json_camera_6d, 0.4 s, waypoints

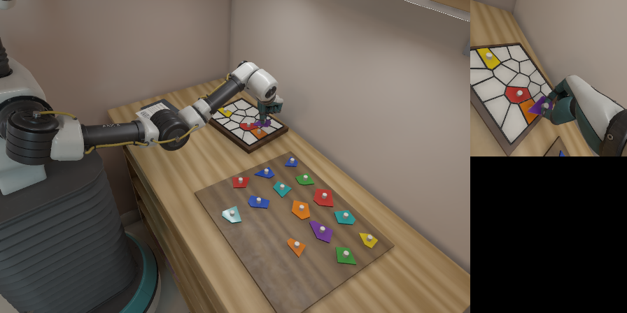R 108 -140 1154, -4 74 67, 42 -60 68, 3, tips 15 33 124, 16 58 126, 6 44 69, -10 41 61, -22 40 55. Base. Camera 772, 4 -73 -68
{"arm": {"position": [0.108, -0.140, 1.154], "rotation": [-0.908, -0.307, 0.284, 0.417, -0.600, 0.683], "gripper": 0.003, "thumb": [0.015, 0.033, 0.124], "index": [0.016, 0.058, 0.126], "middle": [0.006, 0.044, 0.069], "ring": [-0.010, 0.041, 0.061], "little": [-0.022, 0.040, 0.055]}, "base": [0.000, 0.000, 0.000]}

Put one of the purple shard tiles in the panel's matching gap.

{"arm": {"position": [0.094, -0.148, 1.163], "rotation": [-0.938, -0.267, 0.223, 0.345, -0.625, 0.700], "gripper": 0.000, "thumb": [0.016, 0.038, 0.123], "index": [0.016, 0.054, 0.125], "middle": [0.006, 0.044, 0.068], "ring": [-0.011, 0.041, 0.061], "little": [-0.022, 0.040, 0.055]}, "base": [0.000, 0.000, 0.000]}
